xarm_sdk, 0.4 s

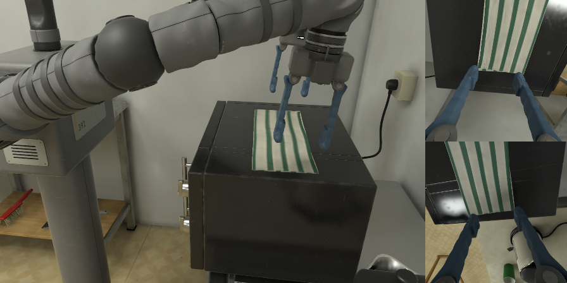R 628 -190 1192, -11 0 -99, 99 1 -11, 70. L 624 137 1193, -10 0 -100, -99 -2 10, 70. Camera 541 -801 1455, -12 90 -42, 99 14 1
right.set_servo_cartesian([627.9, -189.6, 1191.7, -173.9, -0.3, 90.8])
right.set_gripper_position(481)
left.set_servo_cartesian([624.3, 137.0, 1192.6, 174.3, 0.2, -89.1])
left.set_gripper_position(480)

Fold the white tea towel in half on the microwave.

right.set_servo_cartesian([566.0, -189.8, 1260.2, -173.7, -0.2, 90.8])
left.set_servo_cartesian([562.5, 136.9, 1261.5, 174.2, 0.3, -89.2])
